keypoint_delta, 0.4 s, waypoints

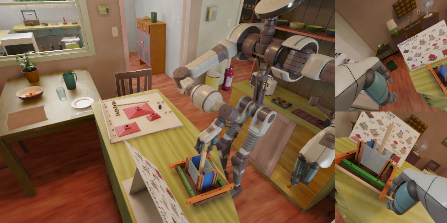R 226 776 751, 0 100 -1, -93 -1 -36, 12, tips 22 42 153, 33 74 155, 9 74 155. L 406 474 364, 0 100 0, 77 0 63, 15, tips 21 -33 153, 23 -83 155, 8 -54 93. Base. Camera 822, 1 56 83, 100 -2 0

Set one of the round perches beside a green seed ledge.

R497500505508500504493500498t500497501i500506500m500503500 L500500500496500497503500503t500500500i500501500m500500500 B500500500
